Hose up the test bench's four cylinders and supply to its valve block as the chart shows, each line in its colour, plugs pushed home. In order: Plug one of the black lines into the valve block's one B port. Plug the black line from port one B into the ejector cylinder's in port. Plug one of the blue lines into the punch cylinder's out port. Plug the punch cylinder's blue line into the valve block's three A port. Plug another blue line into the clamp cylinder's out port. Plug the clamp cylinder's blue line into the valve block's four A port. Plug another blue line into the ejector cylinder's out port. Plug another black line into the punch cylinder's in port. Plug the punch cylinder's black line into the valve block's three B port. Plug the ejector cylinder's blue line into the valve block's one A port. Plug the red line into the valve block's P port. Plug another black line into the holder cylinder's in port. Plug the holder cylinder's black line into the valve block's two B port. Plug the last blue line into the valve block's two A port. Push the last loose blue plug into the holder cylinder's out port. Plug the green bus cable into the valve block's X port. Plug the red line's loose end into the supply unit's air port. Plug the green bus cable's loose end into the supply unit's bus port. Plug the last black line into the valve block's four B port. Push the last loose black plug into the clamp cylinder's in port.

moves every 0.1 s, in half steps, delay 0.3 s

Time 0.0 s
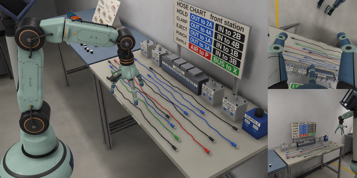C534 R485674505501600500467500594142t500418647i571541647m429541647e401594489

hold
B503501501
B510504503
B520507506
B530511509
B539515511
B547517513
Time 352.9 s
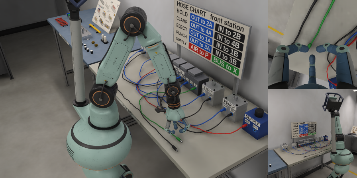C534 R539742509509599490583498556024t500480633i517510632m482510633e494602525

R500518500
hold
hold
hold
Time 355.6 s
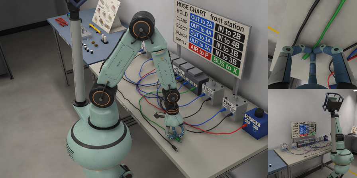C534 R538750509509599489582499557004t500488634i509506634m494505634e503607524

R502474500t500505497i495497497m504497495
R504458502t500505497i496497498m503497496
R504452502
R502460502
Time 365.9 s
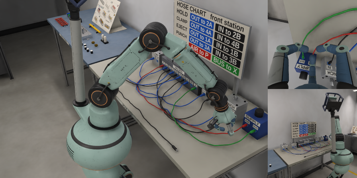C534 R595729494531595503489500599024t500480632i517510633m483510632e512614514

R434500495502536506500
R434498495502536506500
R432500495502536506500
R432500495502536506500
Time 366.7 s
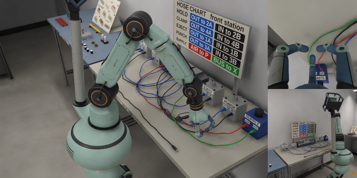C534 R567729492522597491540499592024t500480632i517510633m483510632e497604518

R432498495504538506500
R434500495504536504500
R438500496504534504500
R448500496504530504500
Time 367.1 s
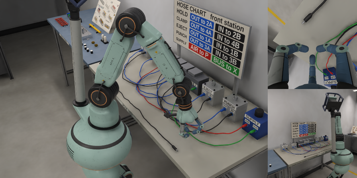C534 R550729491515598489567498574024t500480632i517510633m483510632e490600520

R460500496502522504500
R478500499502512502500
hold
R500500500
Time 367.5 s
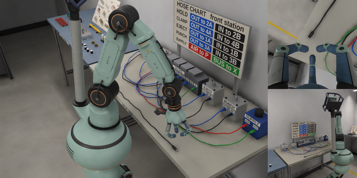C534 R536729490510599489584498554024t500480632i517510633m483510632e484598521

hold
R500504500
R498522508
R495542516
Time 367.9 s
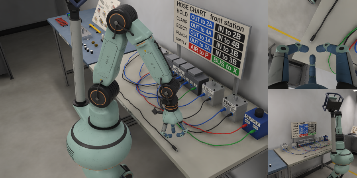C534 R533729490508599489587498550024t500480632i517510633m483510632e483597521

R495556520498502500500
R495564520
R495556516
R498540508
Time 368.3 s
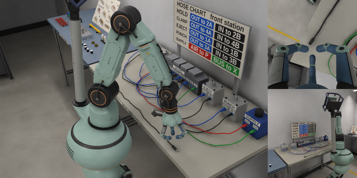C534 R533735492508599489587499550024t500480632i517510633m483510632e486599520

R498534504
R500532502
R500518500
hold
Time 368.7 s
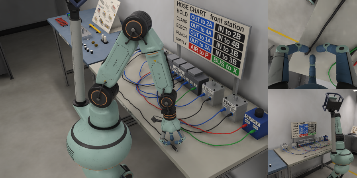C534 R532747495508599488587499549024t500480632i518510633m483510632e497604518

hold
R498502500t500505500i496497500m504497500
hold
R498502500t500504500i496497500m504497500
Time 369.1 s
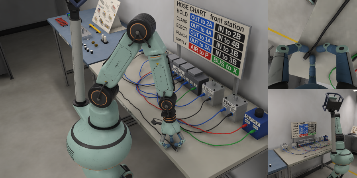C534 R532750495508599488587499549024t500480632i517510633m483510632e501606517

Rt500504500i496498500m504498500
R498502498t500504500i496498500m504498500
R498502498t500504500i496498500m504498500
Rt500504500i496498500m504497500
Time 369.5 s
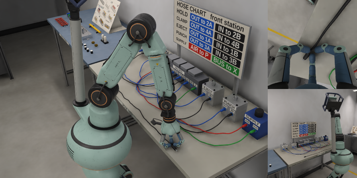C534 R532750495508599488587499549013t500485632i513507632m487507632e501606517

Rt500505500i496497501m504497500
Rt500503500i496497500m504497500
Rt500500499i500499500m504496500
Rm505496499
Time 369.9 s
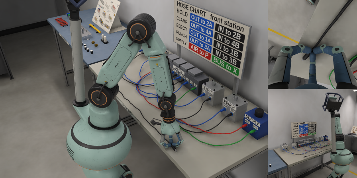C534 R531750495508599488587499549006t500488633i509506633m492506633e501606516

R500500498m505496499
R500482500m505496499
R502460502t500504498i497498498m503497497
R504452502i496498497
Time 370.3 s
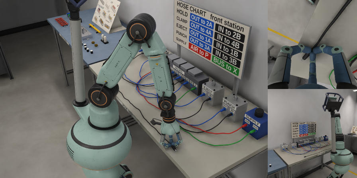C534 R531750495508599488587499549003t500487634i509506633m495504634e501606516

R504456502t500505497
R502474500i497498498
R502492500m503497497
R502500500502502500500
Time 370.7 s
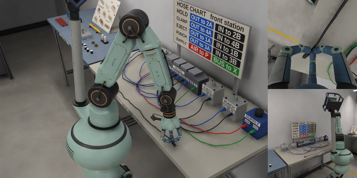C534 R532742495508599488587499549002t500488634i508505632m496503634e494602519

R500500500
R500500500500500500500
R500500500
hold
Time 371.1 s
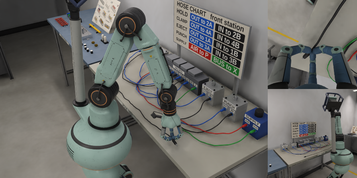C534 R532740495508599489588498548002t500488633i508505632m496504634e491601520

R500498502500498500500t500505497i496497497m504496496
R503490518500490500500t500508495i492495494m508494492
R509480536500482500500t500512492i487492489m513491487
R514472555498472498500t500513491i486491488m514490486
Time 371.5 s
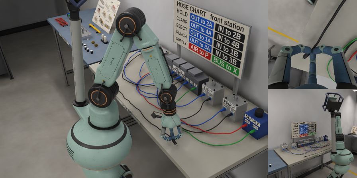C534 R532740495508599489587498549002t500488633i508505632m496504634e491601520

R517470567498466498500t500512491
R517472571500464500500t500513490i484491487m515489485
R517474571500464500500t500515488i482490483m518488481
R519476571500464500500t500518486i479488480m520486478
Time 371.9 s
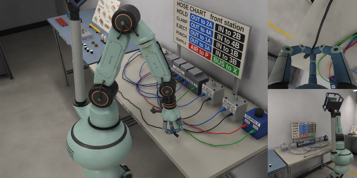C534 R534735504511599489578498563001t500489633i508504632m497504633e487599524

R517480573500462500500t500520484i477487477m522485474
R517484573502462500500t500521481i475486473m524484470
R517488573502464500500t500523479i473485469m526483466
R517492573500464498500
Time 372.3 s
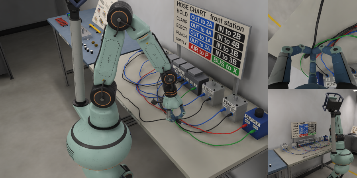C534 R538730518513599491561499580000t500489633i508504632m497504633e480597529

R517496575500464498500
R517498575502462500500t500523479
R517502575502462500500
R517504575502464498500
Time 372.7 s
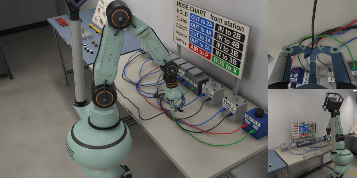C534 R542727537516599495532500595000t500490633i507503632m497504632e479596532

R517508575500464498500m527482466
R517512577500464498500
R517516577502464498500
R517516577502462500500
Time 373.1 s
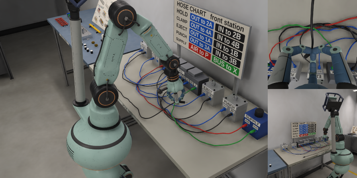C534 R546727554518598499505500600000t500490633i507503632m497504632e482598536

R515516575502464500500
R515516577502464498500
R517516577502464498500
R517516577502464498500
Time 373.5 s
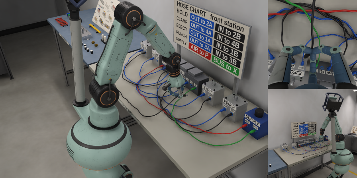C534 R549730571518598504476500597000t500490633i507503632m497504632e488601542

R519518575502464498500
R520518563502472498500
R522518549502482500500
R522520541
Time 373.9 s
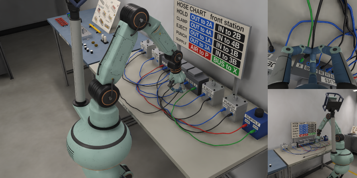C534 R553734588517598509451500587000t500490633i507503632m497504632e494606550

R523520531
R513512517500500498500
R504504504
hold
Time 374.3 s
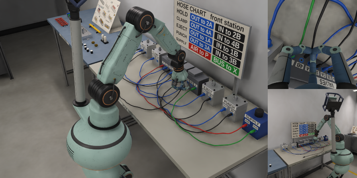C534 R557738598516598512441500581000t500490633i507503632m497504632e500612556

hold
hold
R502500502502502498500
R504498504504508494500
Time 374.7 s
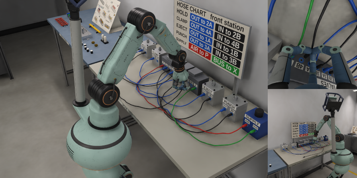C534 R559739600516598512441500581000t500490633i507503632m497504632e502614558

R506498506504512490500
R508500506504512490500
R506502506504508494500
R506504506502504496500
R508504506
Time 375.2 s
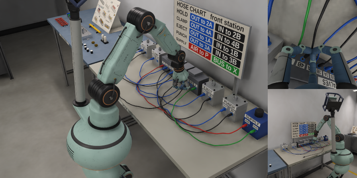C534 R560739601521597513445501584000t500490633i507503632m497504632e501613558

R508504506
R508502506
R508500504
R510498504
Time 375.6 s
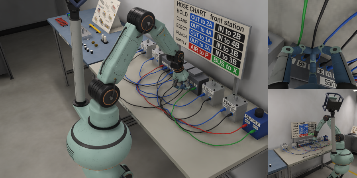C534 R561740603525596514449501586000t500490633i507503632m497504632e502614559

R512498504
R512500504
R500502500
hold
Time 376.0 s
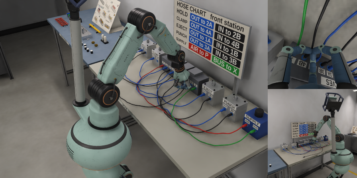C534 R563740604525596514449501586000t500490633i507503632m497504632e502615560

hold
hold
hold
hold
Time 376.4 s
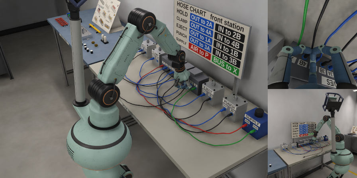C534 R563740604525596514449501586000t500490633i507503632m497504632e502615560

R502500500502500496500t500521482i476487473m525484471
R506500502504500492500t500518486i479488479m521485477
R508500502504500490500t500518485i478488478m522485476
R510500504504500490500t500519484i477487476m523484474
R512500508504500494500t500521481i475486472m525483469
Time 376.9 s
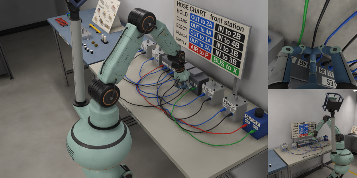C534 R564740604527595515449501586000t500490633i507503632m497504633e502615559

R514498511t500523478i473485468m527482465
R520498511t500523479m527482466
R524500513
R525500515
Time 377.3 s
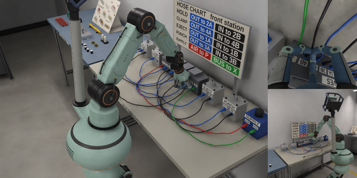C534 R564740604531594517449501586000t500490633i507503632m497504632e502614559

R522502513
R524500513
R522500513
R512500508502498498500
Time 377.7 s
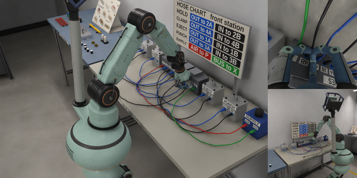C534 R566740605531594517449501586000t500490633i507503632m497504632e503615560

R502500502
R496502498
R492502496
R492500498
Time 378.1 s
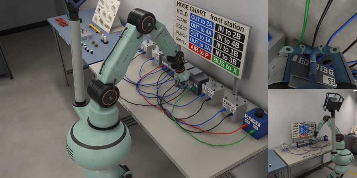C534 R565740605531593518449501586000t500490633i507503632m497504632e503615560

hold
R496500498
hold
Ri473485469
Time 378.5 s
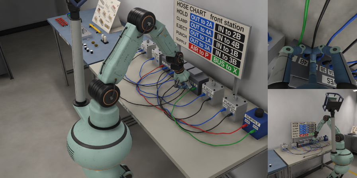C534 R565740604532593518448501586000t500490633i507503632m497504632e502614559

Rt500516485i480489478m519487477
R494498496t500502494i496498493m501497493
Rt500491499i509506500m487505500
R490494496t500490500i511507501m485507501
R482472493t500490501i512508503m486507502
R472450497t500496501m494503501
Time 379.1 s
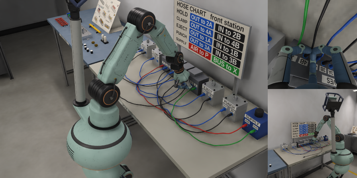C534 R564740604532593518448501586001t500488632i507503631m496504631e502614559

R446454512498496502500t500500501i502501500
R421470531498490506500t500502500i499499500
R408486543498488508500t500501500m501500500
R406496546498488508500
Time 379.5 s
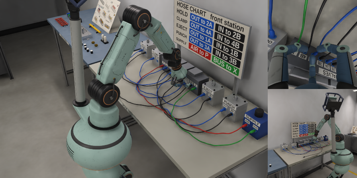C534 R559733604531593518448501586026t500479633i519511633m482510632e497610556

R404500548500488508500
R404500550500488508500
R404500550498488508500
R404500548498488508500
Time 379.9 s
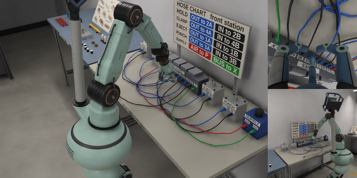C534 R539730613525595519441500581024t500480633i518510632m483510632e488605557

R404502548498488508500
R404502550498488510500
R402500550498488510500
R404500548498488508500
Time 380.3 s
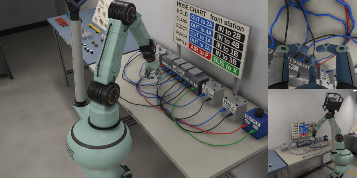C534 R517730623519596519434498575024t500480633i518510632m483510632e481604560

R404500550500488508500
R406502550500488508500
R406502548498488508500
R404500550498488508500
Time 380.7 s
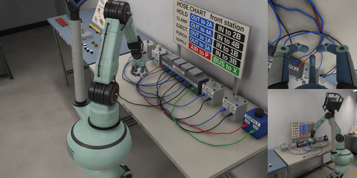C534 R498730633513597519429496570024t500480633i518510632m483510632e475604565

R404500550498488508500
R406500548496488508500
R406500548496488508500
R406500550498488508500
